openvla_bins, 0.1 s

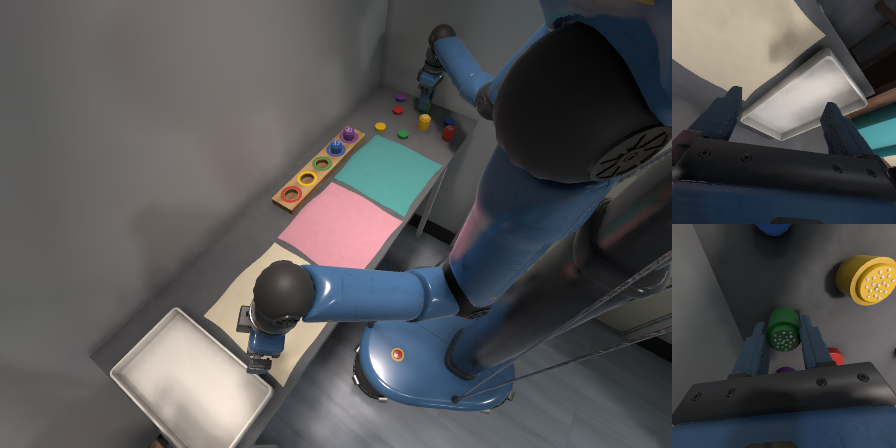R 321 -434 1154, 1 56 83, -58 68 -46, 37. L -136 204 576, -32 53 79, -2 82 -57, 94. Base. Camera 748, -1 -56 -83

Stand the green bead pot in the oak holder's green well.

128 126 125 128 128 128 84 128 128 128 128 128 128 255 128 128 128
